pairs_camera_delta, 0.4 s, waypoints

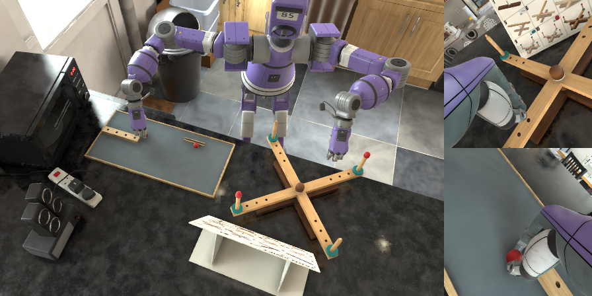R -349 -63 1643, -1 56 83, 19 81 -55, 7, tips 15 31 124, 15 62 126, 7 44 69, -10 40 61. L 407 33 1380, -1 56 83, 15 -82 55, 0, tips 14 -38 123, 19 -49 125, 7 -44 69, -10 -41 61. Base. Camera 1345, 1 -57 -82

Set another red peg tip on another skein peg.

R: position x=+0 y=-22 z=-32 rotation rx=+0.1 ry=+0.0 rz=+0.0 grip=-7 thumb thumb_x=+1 thumb_y=+14 thumb_z=-4 index index_x=+2 index_y=-14 index_z=-4 middle middle_x=+0 middle_y=+0 middle_z=-4 ring ring_x=+0 ring_y=+1 ring_z=-4 | L: position x=+0 y=+0 z=+0 thumb thumb_x=+1 thumb_y=-5 thumb_z=-1 index index_x=+0 index_y=-1 index_z=+0 middle middle_x=+0 middle_y=+0 middle_z=-1 ring ring_x=+0 ring_y=+0 ring_z=+1 | base forward=+0 left=+0 turn_left=+0.0
